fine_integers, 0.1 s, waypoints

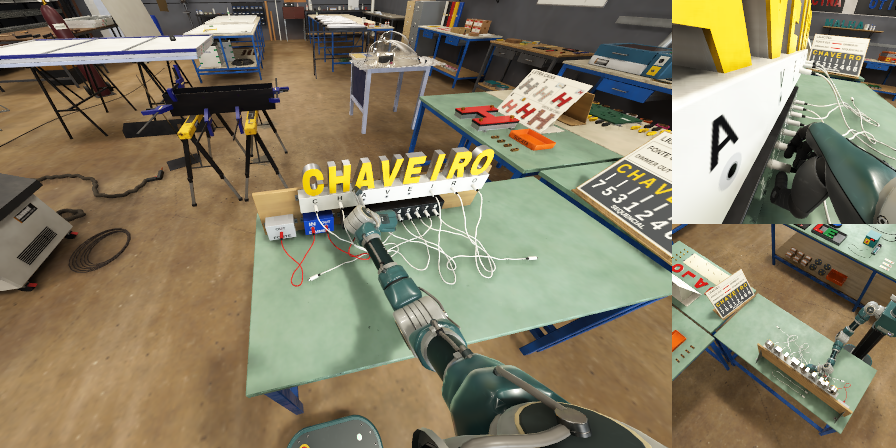R 695 -312 50, 53 -15 -84, -5 -99 14, 11, tips 17 29 106, 17 66 108, 6 43 73, -10 40 65, -21 39 59. Base. Head -11 46. Camera 133 -19 666, 68 -14 -72, -20 -98 0
69481,-31199,4983,28747,-100,8227,1055,1720,2900,10637,1747,6577,10799,597,4334,7340,-958,4021,6512,-2116,3881,5872,0,0,0,-2001,7989

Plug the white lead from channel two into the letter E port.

65280,-30687,8982,28736,-13,8306,1147,1681,2914,10634,1742,6567,10799,629,4337,7271,-964,3986,6567,-2120,3889,5939,14,-1,1,-1846,8033
